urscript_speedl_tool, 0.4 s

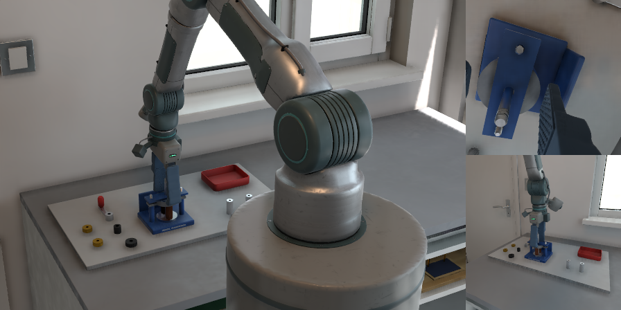R -166 880 1674, -6 99 10, -48 -12 87, 66. Base. Camera 977, 1 43 90, 100 -1 0

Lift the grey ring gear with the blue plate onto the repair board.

speedl(in_tool([0.000, -0.011, 0.020, 0.00, 0.00, 0.00]), a=5)
rq_move(68)
set_base([0.000, 0.000, 0.000])
